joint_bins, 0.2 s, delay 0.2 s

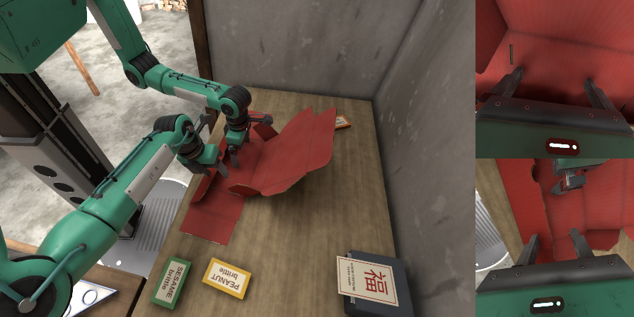R joints 29 33 -79 111 15 -75 2, 422 -82 59, 36 9 -93, 91 -24 33, 56. L joints 9 -2 -29 86 1 -92 14, 489 43 15, 6 -2 -100, -25 -97 0, 109. Torso joints 841. Base. Camera 534 -484 633, -7 62 -78, 100 7 -3

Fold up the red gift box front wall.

122 137 129 149 140 119 132 37 128 128 128 128 128 128 128 255 128 128 128 128
